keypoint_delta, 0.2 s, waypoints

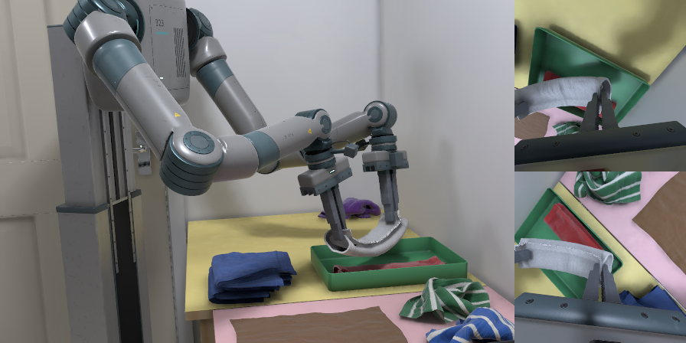R 173 382 1311, 23 97 4, -72 20 -67, 6. L 322 384 1447, 6 97 -22, 75 10 65, 7. Base. Camera 1267, -1 17 99, 100 5 0

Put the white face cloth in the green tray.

R500499533501501499489502499 L508500503507499506496501505 B500500500
